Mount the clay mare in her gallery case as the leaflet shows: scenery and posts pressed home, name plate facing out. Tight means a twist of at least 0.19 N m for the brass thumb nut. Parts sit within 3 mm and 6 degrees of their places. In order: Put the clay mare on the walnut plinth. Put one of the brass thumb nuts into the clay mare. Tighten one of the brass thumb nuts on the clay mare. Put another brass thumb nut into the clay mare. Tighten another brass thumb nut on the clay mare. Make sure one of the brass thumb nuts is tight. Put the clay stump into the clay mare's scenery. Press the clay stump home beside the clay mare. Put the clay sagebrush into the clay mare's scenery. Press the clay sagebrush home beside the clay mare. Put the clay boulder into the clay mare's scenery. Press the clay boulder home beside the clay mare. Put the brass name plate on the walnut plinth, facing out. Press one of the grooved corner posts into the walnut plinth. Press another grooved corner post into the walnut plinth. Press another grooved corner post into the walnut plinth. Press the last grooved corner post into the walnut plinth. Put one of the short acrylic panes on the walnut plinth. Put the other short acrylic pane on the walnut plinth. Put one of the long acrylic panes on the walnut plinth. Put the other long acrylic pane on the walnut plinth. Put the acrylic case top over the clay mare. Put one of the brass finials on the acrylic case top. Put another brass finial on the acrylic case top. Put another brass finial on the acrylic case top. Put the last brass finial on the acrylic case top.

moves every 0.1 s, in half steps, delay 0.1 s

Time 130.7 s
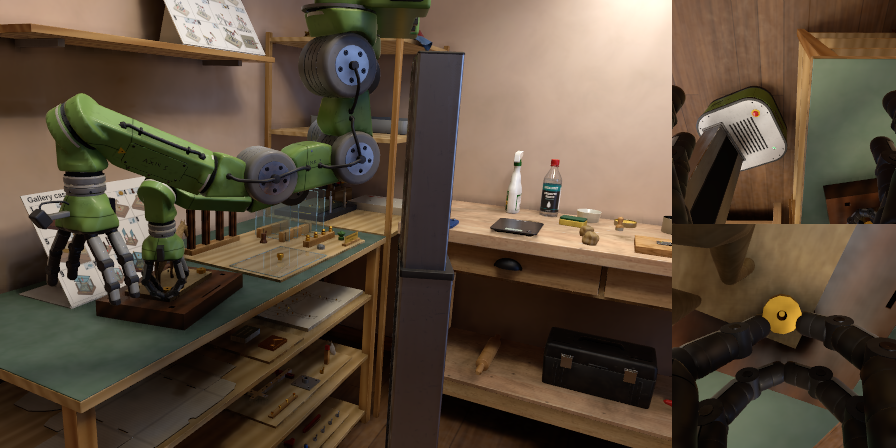C513 R406616554499599511599499516015t518484645i518515646m482505641r482495642e473554587 L407576457501600500412500548126t518574647i518426647m482426647r482574647e472534494

Rt501523489i497467482m500478487r500522487
Rt501511496i498484494m500489495r500511495
Rt500499500i500500501m500501500r500499500
Rt500499500i500501500m500502500r500498500
Rt500499500i500501500m500503500r500497500
Rt500499500i500501499m500503500
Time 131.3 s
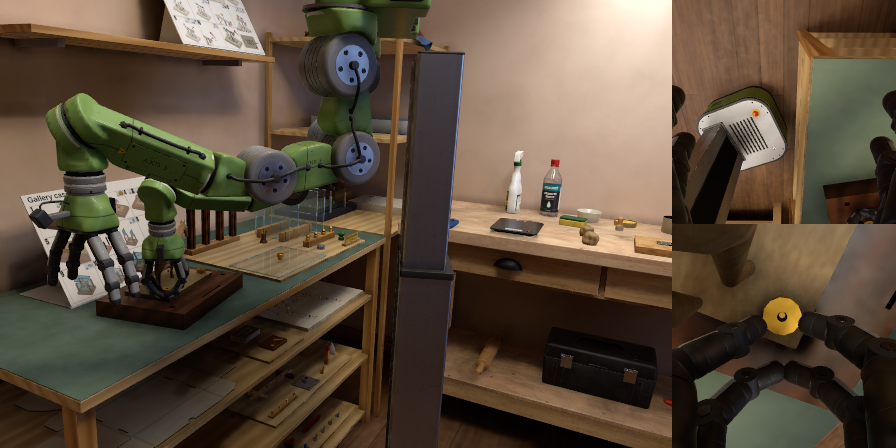C513 R406616555499599512599499516020t517482646i518517647m482506642r482493643e473553587 L407576457501600500412500548126t518574647i518426647m482426647r482574647e472534494

Rt500499499i500502499r500498500
hold
Rt500499499
R506486504500502500500
R508468507501502502500m500499500
